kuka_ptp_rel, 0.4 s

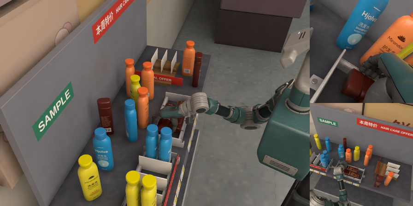R joints 25 20 -37 118 13 -78 31, 527 7 28, 19 12 -97, 93 28 22, 69, tips 16 5 124, 21 89 126, 4 89 125, -12 89 122, -28 90 109. Torso joints 673. Base. Camera 67 802 975, 41 -64 -65, -84 -55 1

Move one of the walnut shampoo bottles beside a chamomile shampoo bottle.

PTP_REL {A1 -0.06, A2 0.39, A3 0.39, A4 -0.06, A5 0.49, A6 0.28, A7 -0.27}
GRIP(59.1)
SET_thumb({thumb_x 0.2, thumb_y 2.9, thumb_z 0.0})
SET_index({index_x 0.0, index_y -3.5, index_z 0.0})
SET_middle({middle_x 0.2, middle_y 1.3, middle_z 0.0})
SET_ring({ring_x 0.0, ring_y -3.5, ring_z 0.0})
SET_little({little_x 0.1, little_y -2.2, little_z 0.1})
